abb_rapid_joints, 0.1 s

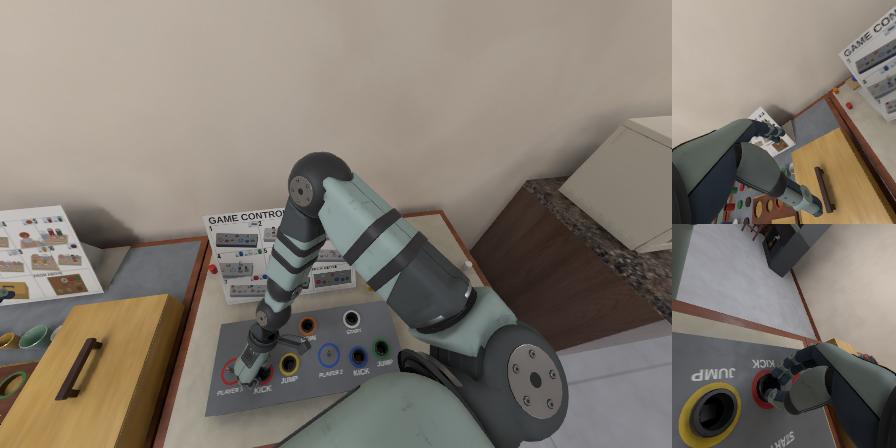R joints 114 -11 30 115 -14 1 -88, 280 79 880, 0 0 -100, -35 94 0, 15, tips 13 25 105, 20 52 105, 5 53 105, -8 34 56. L joints 161 67 55 119 81 -8 -41, 436 332 1196, 1 1 -100, -100 -1 -1, 81, tips 13 11 103, 20 -89 104, 5 -89 105, -9 -33 58. Torso joints 790. Base. Head -30 49. Camera 120 -37 1520, 57 -32 -76, -49 -87 0
T_ROB_R: MoveAbsJ [114.4,-11.1,30.1,114.9,-14.2,0.6,-87.7], vmax, fine, tool0;
T_ROB_R: g_MoveTo 14.5;
T_ROB_R: Set_thumb [12.8,25.4,104.5];
T_ROB_R: Set_index [20.5,52.3,105.2];
T_ROB_R: Set_middle [5.2,52.8,105.2];
T_ROB_R: Set_ring [-8.4,33.8,55.7];
T_ROB_L: MoveAbsJ [160.6,66.9,54.7,118.7,80.6,-8.4,-41.3], vmax, fine, tool0;
T_ROB_L: g_MoveTo 80.6;
T_ROB_L: Set_thumb [12.6,10.6,103.2];
T_ROB_L: Set_index [19.7,-88.9,104.3];
T_ROB_L: Set_middle [5.5,-89.5,105.3];
T_ROB_L: Set_ring [-8.6,-33.1,57.7];
Set_torso [790.0];
Set_base [0.0,0.0,0.0];
Set_head [-29.6,49.2];

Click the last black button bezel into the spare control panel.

T_ROB_R: MoveAbsJ [115.2,-10.7,30.3,115.6,-14.2,0.3,-87.5], vmax, fine, tool0;
T_ROB_R: g_MoveTo 20.6;
T_ROB_R: Set_thumb [12.8,23.4,104.5];
T_ROB_R: Set_index [20.5,58.3,105.2];
T_ROB_R: Set_middle [5.2,56.8,105.2];
T_ROB_R: Set_ring [-8.4,33.3,55.3];
T_ROB_L: MoveAbsJ [158.5,64.4,54.7,117.0,78.0,-8.5,-41.3], vmax, fine, tool0;
T_ROB_L: g_MoveTo 75.9;
T_ROB_L: Set_thumb [12.6,4.6,104.2];
T_ROB_L: Set_index [19.7,-79.9,105.3];
T_ROB_L: Set_middle [5.5,-82.5,105.3];
T_ROB_L: Set_ring [-8.2,-33.6,55.3];
